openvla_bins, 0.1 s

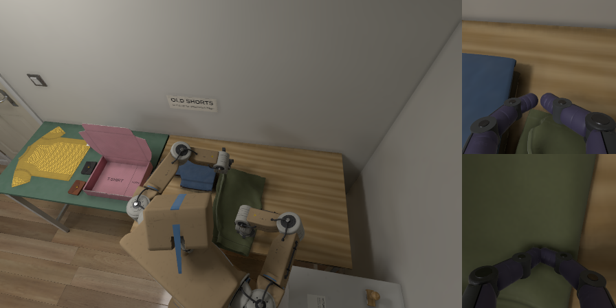R 81 418 1339, 9 46 88, 96 18 -19, 0, tips 0 -4 144, 0 6 145. L -34 35 1531, 6 -13 99, 100 0 -6, 2, tips 0 10 145, 0 -9 147. Base. Camera 2144, -5 -60 -80

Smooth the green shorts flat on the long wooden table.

128 128 128 128 128 128 1 128 128 128 128 128 128 128 131 125 124 127 120 71 128 137 128 128 119 128 128 128 128
